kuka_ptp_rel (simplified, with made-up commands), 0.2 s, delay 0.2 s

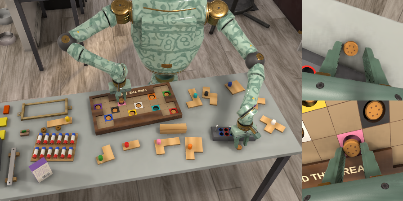R joints 71 61 -100 129 -145 89 32, 311 -247 916, 0 0 -100, 26 -96 0, 27. L joints 64 40 -69 63 87 -85 -118, 585 358 907, 18 5 -98, 26 -96 0, 36. Torso joints 409. Base. Camera 1413 -74 2195, -65 -1 -76, -2 100 1

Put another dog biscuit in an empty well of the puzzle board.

R: PTP_REL {A1 -0.51, A2 -0.19, A3 -0.12, A4 -0.45, A5 -0.31, A6 -0.50, A7 0.16}
R: GRIP(26.3)
L: PTP_REL {A1 -0.38, A2 -0.43, A3 0.00, A4 -0.82, A5 -0.45, A6 0.77, A7 -0.56}
